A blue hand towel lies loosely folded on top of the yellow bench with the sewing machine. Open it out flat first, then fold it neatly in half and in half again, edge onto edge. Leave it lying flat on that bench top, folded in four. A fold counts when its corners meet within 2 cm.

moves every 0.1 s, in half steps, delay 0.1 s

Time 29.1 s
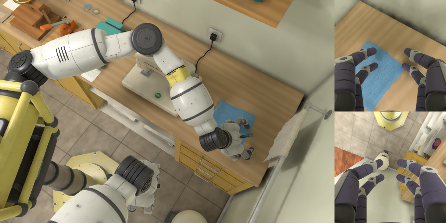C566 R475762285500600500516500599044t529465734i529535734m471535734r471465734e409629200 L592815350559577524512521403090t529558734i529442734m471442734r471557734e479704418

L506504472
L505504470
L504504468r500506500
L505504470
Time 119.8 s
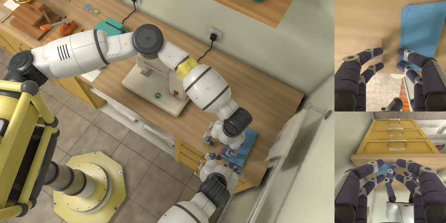C566 R559803314527587542416500554039t529468735i529532734m471532735r471468734e450708201 L563820349497600503585504448046t530536734i529464735m471464735r471536734e479708421

L500502500
L500508500
L500510500
L500510500
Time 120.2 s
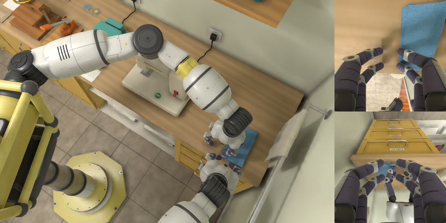C566 R559802314527587542416500554039t529468735i529532734m471532735r471468734e450709201 L563822349497600503585504448046t530536734i529464735m471464735r471536734e479709420

hold
L500504500
hold
L502502499
L506502498r500501501
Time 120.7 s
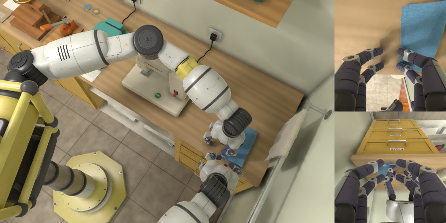C566 R559802314527587542416500554039t529468735i529532734m471532735r471468734e450709201 L563822349497600502585504448046t530536734i529464735m471464735r471535734e479709420

L507502495
L507502495
L507502497t500500501r500502501
L507502497
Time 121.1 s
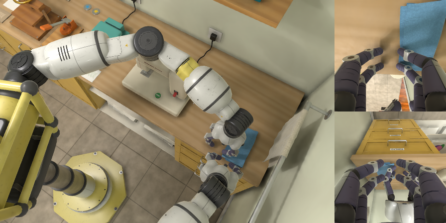C566 R559802314527587542416500554039t529468735i529532734m471532735r471468734e450709201 L565822348497600502585504447046t530536734i529464735m471464735r471535734e479710418

L507502497
L507502497r500502501
L507504497
L507504497t500501500
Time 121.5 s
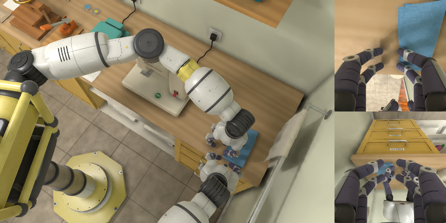C566 R559802314527587542416500554039t529468735i529532734m471532735r471468734e450708201 L566822347497600502585504447046t530535735i529464735m471464735r471535735e480711417

hold
Lr500503500
hold
Lt500501500
Lt500502500
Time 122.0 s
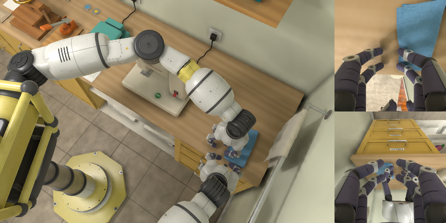C566 R559802314527587542416500554039t529468735i529532734m471532735r471468734e450709201 L567822347497600502585504447046t530536735i529464735m471464735r471536734e480711416

L500500500
L500494500
L497490499
L488488498t500499500r500500501
L480494498r500499500
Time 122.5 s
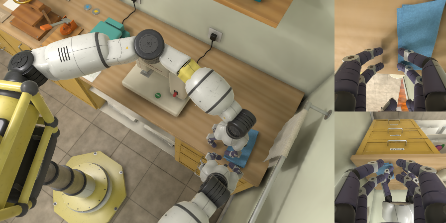C566 R559802314527587542416500554039t529468735i529532734m471532735r471468734e450709201 L566820347497600503585504448047t530537735i529464735m471464735r471538735e479709417

L477500496r500498500
L480506498
L488510498
L497512499
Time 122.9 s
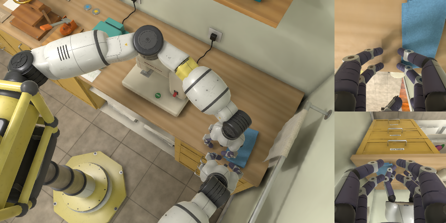C566 R559802314527587542416500554039t529468735i529532734m471532735r471468734e450709201 L562821346497600503585504448046t530536735i529464735m471464735r471536735e479708420

L504508498
L505502496
L507502495r500501500
L509502494
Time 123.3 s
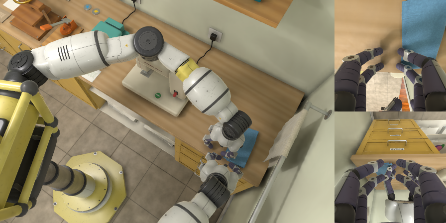C566 R559802314527587542416500554039t529468735i529532734m471532735r471468734e450709201 L563822345497600502585504447046t530536735i529464735m471464735r471535734e479710418

L509502494
L507502495r500502500
L507502495
L507502495
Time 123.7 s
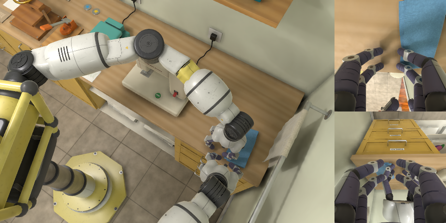C566 R559802314527587542416500554039t529468735i529532734m471532735r471468734e450709201 L565822344497600503585504448046t530535734i529464735m471464735r471535734e480710416

L507500495t500501500
L506500498
hold
hold
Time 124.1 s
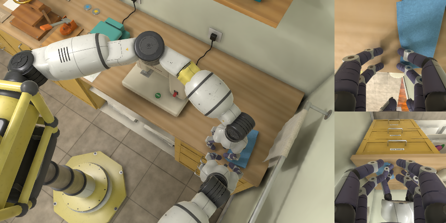C566 R559802314527587542416500554039t529468735i529532734m471532735r471468734e450709201 L566822344496600503585504447046t530536734i529464735m471464735r471536734e480711415

hold
L494494507r500500501
L490486519
L501484545500498500500
L515488567498496501500
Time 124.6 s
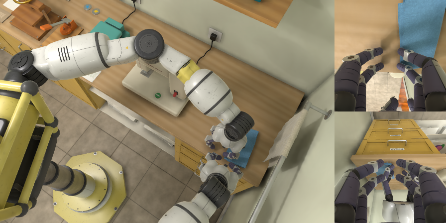C566 R559802314527587542416500554039t529468735i529532734m471532735r471468734e450709201 L564820346497600503585504448046t530536734i529464735m471464735r471536735e479709419

L525494576499494503500
L527498571499494503500
L523502557r500500499
L523504551500496500500
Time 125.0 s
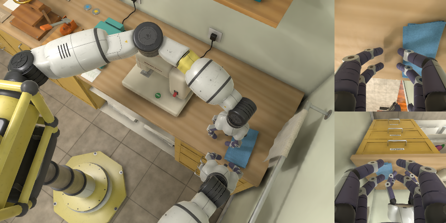C566 R559802314527587542416500554039t529468735i529532734m471532735r471468734e450708201 L570819363496600502587504451046t530536734i529464735m471464735r471536735e478710426

L522508549502496499500
L522508549502496499500
L518506538e498500505
L515504531
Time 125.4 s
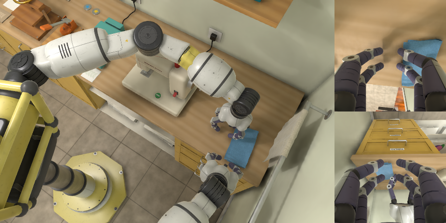C566 R559802314527587542416500554039t529468735i529532734m471532735r471468734e450709201 L574821372495600502588505453046t530536734i529464735m471464735r471536734e478712428

L508500514
R500500500 L504500505
hold
hold
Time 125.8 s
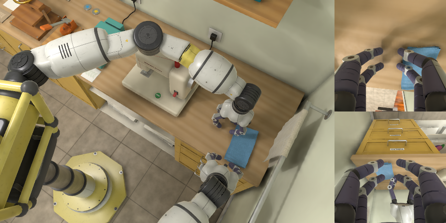C566 R559802314527587542416500554039t529468735i529532734m471532735r471468734e450709201 L576821374496600502588505453046t530536734i529464735m471464735r471536734e478712428

L500504500
L502508499
L504508498500498500500
L506506498
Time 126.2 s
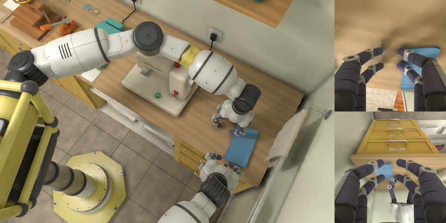C566 R559803314527587542416500554039t529468735i529532734m471532735r471468734e450709201 L576822374496600502588505453046t530536734i529464735m471464735r471536734e478713427

L507502497
L509502496
L509502496
L509502496
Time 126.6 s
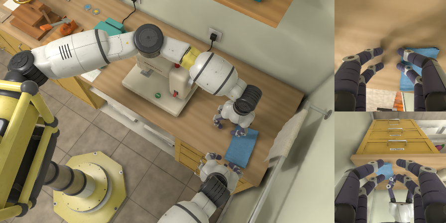C566 R559803314527587542416500554039t529468735i529532734m471532735r471468734e450709201 L578822373496600502588505454046t530535734i529464735m471464735r471536734e479714425

L509502496t500501501
L509502496
L507502497
L507502497t500503501
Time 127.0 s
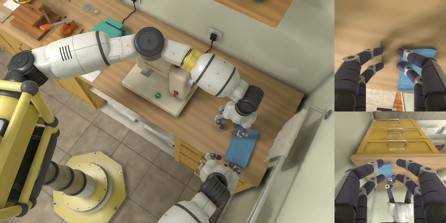C566 R559802314527587542416500554039t529468735i529532734m471532735r471468734e450709201 L579822373496600502588505454045t530534734i529464735m471464735r471536734e479715422

hold
L502502499
Lt500503501
Lt500503501
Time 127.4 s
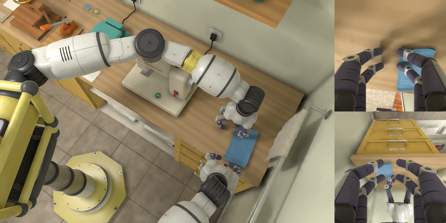C566 R559802314527587542416500554039t529468735i529532734m471532735r471468734e450709201 L580822373496600502589504454045t530535735i529464735m471464735r471536734e479715421

L500500500
L492494501
L481488497t500503500
L469486478t500500499
L463488457500502500500t500499499
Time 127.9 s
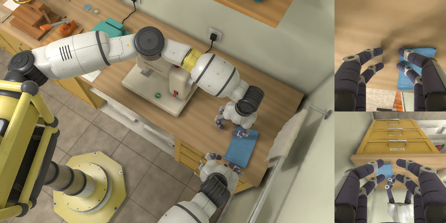C566 R559802314527587542416500554039t529468735i529532734m471532735r471468734e450709201 L576820371496600502589504454048t530538735i529464735m471464735r471536734e478712425

L467492457t500498500
L477496470
L488500487
hold
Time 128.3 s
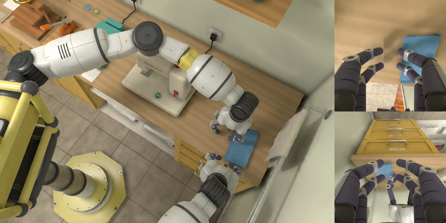C566 R559802314527587542416500554039t529468735i529532734m471532735r471468734e450709201 L571819364497600503588504453046t530536735i529464735m471464735r471536734e478710426

L500500500
hold
hold
hold
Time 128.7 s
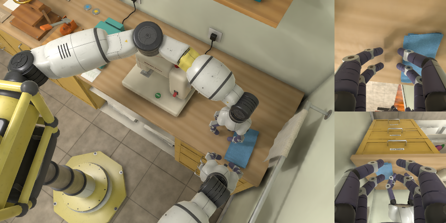C566 R559803314527587542416500554039t529468735i529532734m471532735r471468734e450709201 L571819364496600502588504453046t530536735i529464735m471464735r471536734e478710426

hold
L501500497
hold
L500500500
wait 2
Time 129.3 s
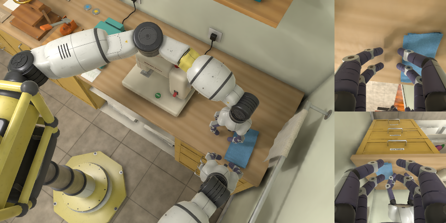C566 R559802314527587542416500554039t529468735i529532734m471532735r471468734e450709201 L571819364496600502588504453046t530536735i529464735m471464735r471536734e478710425

L495500489
L488502477500498500500
L478502457
L473502444500496500500
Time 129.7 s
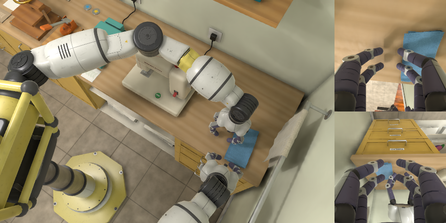C566 R559803314527587542416500554039t529468735i529532734m471532735r471468734e450709201 L570820361496600502589504454046t530536735i529464735m471464735r471536734e478710425

L468504433
L470504437500496500500e505492474
L477506449e504494477
L486508467e503498481
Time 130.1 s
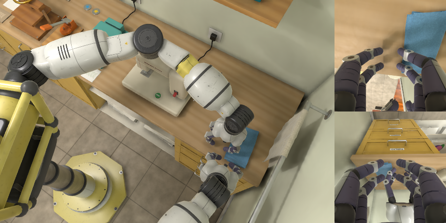C566 R559803314527587542416500554039t529468735i529532734m471532735r471468734e450709201 L563820348497600502590504456046t530536735i529464735m471464735r471536734e479708420

L496510480
L504508490
L509502494
L509500496
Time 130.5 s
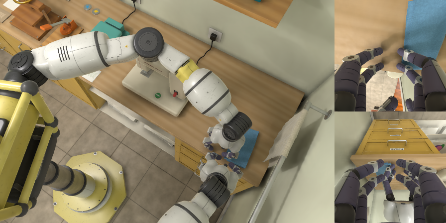C566 R559803314527587542416500554039t529468735i529532734m471532735r471468734e450709201 L563822344496600502590504456046t530536735i529464735m471464735r471536734e479709417

L509500496
L509502496
L507502495
L509500496
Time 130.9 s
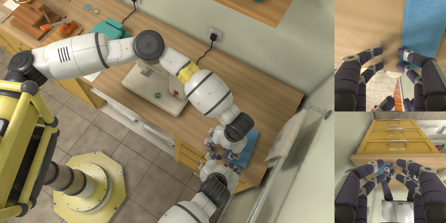C566 R559802314527587542416500554039t529468735i529532734m471532735r471468734e450709201 L565822343496600502590504456046t530535735i529464735m471464735r471536734e480710414

L509500496
L509500496
L507500497
L507500495
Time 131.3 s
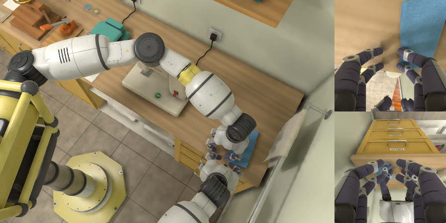C566 R559803314527587542416500554039t529468735i529532734m471532735r471468734e450709201 L567822342496600502590504456046t530536735i529464735m471464735r471536734e480711412

L507500495
L507500495
hold
hold
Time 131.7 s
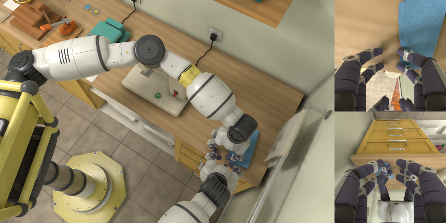C566 R559803314527587542416500554039t529468735i529532734m471532735r471468734e450709201 L568822341496600502590504456046t530535735i529464735m471464735r471536734e480712410

hold
R498500494 L501496502
R497500488 L500492500
R498498484502500499500 L495490498500496500500
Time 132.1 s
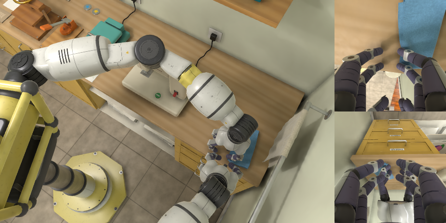C566 R559803313527587542416500554039t529468735i529532734m471532735r471468734e450708200 L568821342496600502590504456046t530536735i529464735m471464735r471536734e480711411

R497498482 L485492495500490500500
R496498476 L472498494500482500500
R494498474 L461502490498476501500
R496496474 L467506492499478503500
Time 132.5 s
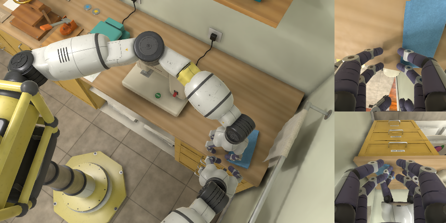C566 R557802308527586542416500554039t529468735i529532734m471532735r471468734e449708195 L562821340497600501595503470046t530536735i529464735m471464735r471536734e480708415

R495498478500500500500 L478504494499482503500
R498498484 L487506495499488503500
R497500486 L494508496501492502500
L497504499501496502500
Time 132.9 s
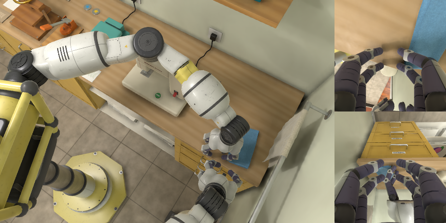C566 R557802305528586542416500554039t529468735i529532734m471532735r471468734e448707191 L559822339496600501597504477046t530536735i529464735m471464735r471536734e479708416

hold
hold
L500500500
hold
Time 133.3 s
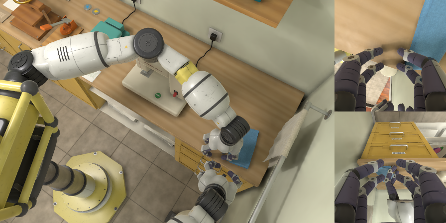C566 R557802304527586542416500554039t529468735i529532734m471532735r471468734e448707191 L559822339496600501597504478046t530536735i529464735m471464735r471536734e479708416

R502500499 L496490502
L495478509
L500462526500506500500
L510458546500512500500
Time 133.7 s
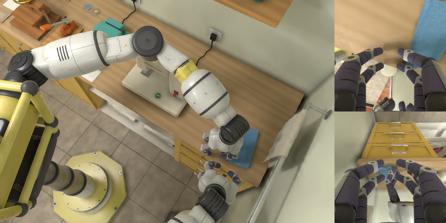C566 R557802304527586542416500554039t529468735i529532734m471532735r471468734e448707191 L558818341496600501597504476046t530536735i529464735m471464735r471536734e479705419

L525464567498520501500
R500500500 L535476581498524501500
L540486581499524503500
L536488572501522502500e494498517
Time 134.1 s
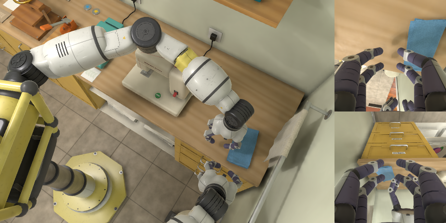C566 R557802304528586542416500554039t529468735i529532734m471532735r471468734e448707191 L565812356496600500592504461046t530536735i529464735m471464735r471536734e477705427

L526490552502516499500e496496512
L515492531501510497500e497494510
L505498513e503500501
L503500503
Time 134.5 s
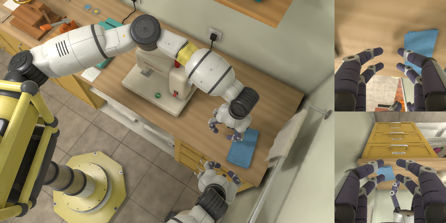C566 R557801304527586542416500554039t529468735i529532734m471532735r471468734e448707191 L569810364496600501588504453046t530536735i529464735m471464735r471536734e477705429

hold
L500500500
L503500501t500493500i500506500m500506500r500495500
L509502501499498498500t500487500i500512500m500512500r500489500
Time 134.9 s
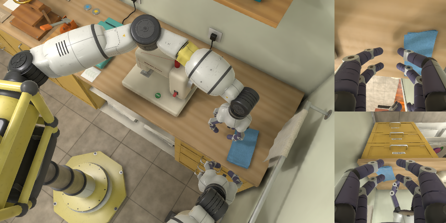C566 R557802304527586542416500554039t529468735i529532734m471532735r471468734e448707191 L569810364496600501588504453043t530534735i529465735m471465735r471535734e477705429

L519504503498496496500t500487500i500512500m500512500r500489501
L526506505498496494500t500494500i500511500m500511500r500489500
L528506506497496493500t500496500i500505500m500505500r500495500
L528508506499494492500t500499500i500501500m500501500r500499500
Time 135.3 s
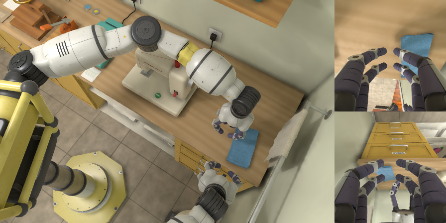C566 R557802304527586542416500554039t529468735i529532734m471532735r471468734e448707191 L575812365500600499590500456017t530521735i529478735m471479735r471522734e477706428

L528508506499494492500t500494498i500505498m500505498r500495498
L528508504497496493500t500499500i500502500m500502500r500497500
L528508504496496491500t500497499i500505499m500505499r500495499
L530508505496494491500t500495498i500508497m500508497r500492497
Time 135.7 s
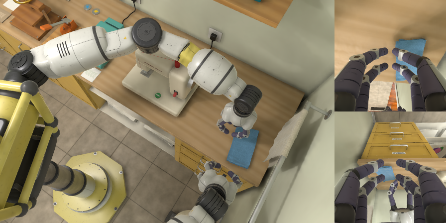C566 R557802304527586542416500554039t529468735i529532734m471532735r471468734e448707191 L580813366505600498591495459012t530519734i529481734m471482734r471519734e477708428

L528506506499494492500t500501501i500499501m500499501r500501501
L528508506498496490500t500503501
L526512505496496491500i500495502
L517516506496496491500
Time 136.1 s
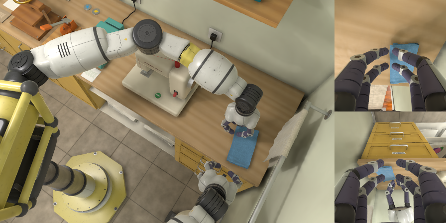C566 R557802304527586542416500554039t529468735i529532734m471532735r471468734e448707191 L587815367511599496592489463013t530519734i529481735m471481735r471519735e478710428

L512518502497498493500m500499500
L504520500499500492500
L502520499497500493500
L501520502498500494500
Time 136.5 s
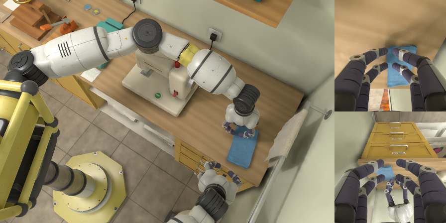C566 R557802304527586542416500554039t529468735i529532734m471532735r471468734e448707191 L588819367515599495592484464013t530520734i529480734m471481735r471520735e477711431

L500516500498500496500
L500508500
L500502500
hold
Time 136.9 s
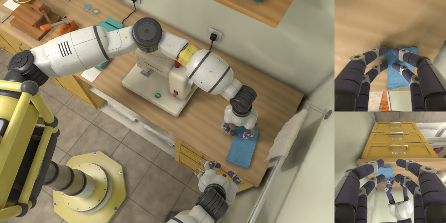C566 R557802304527586542416500554039t529468735i529532734m471532735r471468734e448707191 L589821367517598494591482464013t530520734i529480734m471480735r471520735e477712432

hold
L500502500
L502502499
L504502498
L506502498
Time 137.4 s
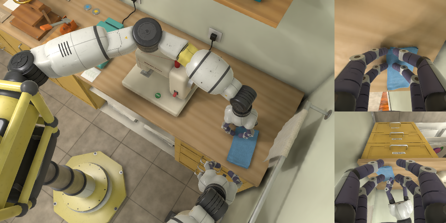C566 R557802304527586542416500554039t529468735i529532734m471532735r471468734e448707191 L589822367517598494591482464013t530520734i529480734m471480735r471520735e477712432

L507500497
L507500497
L507500497
L507500497
